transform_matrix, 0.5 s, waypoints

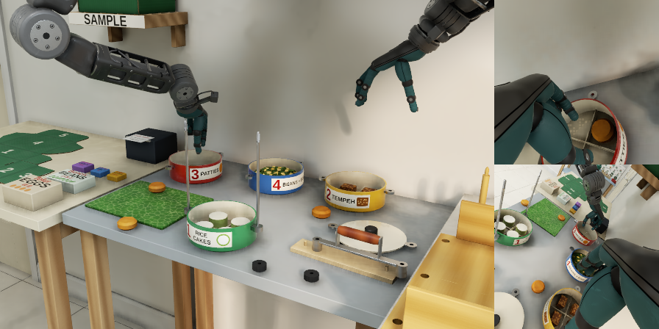R 299 -259 1041, 0 0 -100, -1 100 0, 96, tips 15 -12 123, 21 106 124, 4 106 125, -13 107 122. L 323 254 859, 4 -3 -100, -90 -43 -2, 29, tips 15 -17 124, 15 -77 125, 7 -44 74, -10 -40 65. Base. Camera -814 -603 1294, 80 50 -33, 53 -85 0
right matrix: -1.000 -0.005 0.002 0.299 -0.005 1.000 -0.001 -0.259 -0.002 -0.001 -1.000 1.041; gripper: 0.096; thumb: 0.015 -0.012 0.123; index: 0.021 0.106 0.124; middle: 0.004 0.106 0.125; ring: -0.013 0.107 0.122
left matrix: 0.433 -0.901 0.037 0.323 -0.900 -0.434 -0.028 0.254 0.041 -0.021 -0.999 0.859; gripper: 0.029; thumb: 0.015 -0.017 0.124; index: 0.015 -0.077 0.125; middle: 0.007 -0.044 0.074; ring: -0.010 -0.040 0.065
base: 0.000 0.000 0.000

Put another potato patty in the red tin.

right matrix: -1.000 -0.005 0.002 0.299 -0.005 1.000 -0.002 -0.259 -0.002 -0.002 -1.000 1.041
left matrix: 0.256 -0.965 -0.057 0.171 -0.929 -0.262 0.261 0.301 -0.267 -0.014 -0.964 0.837; thumb: 0.015 -0.016 0.124; ring: -0.010 -0.040 0.066
